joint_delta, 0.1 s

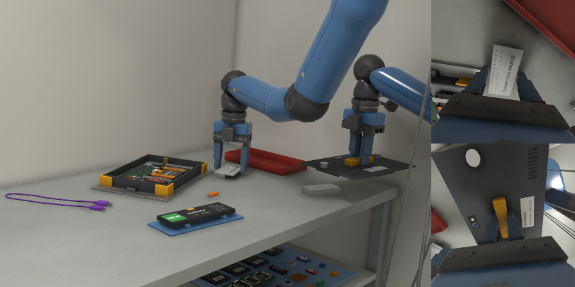R joints -46 18 94 0 -111 -79, 395 112 954, 0 0 -100, -81 -58 0, 21. L joints 24 25 70 0 -95 132, 543 418 884, 0 0 -100, -41 -91 0, 64. Torso joints 767. Base. Camera -1106 594 1317, 97 -8 -22, -7 -100 6

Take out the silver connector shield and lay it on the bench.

R500500501500499500479 L500500506500494500500 B500500500
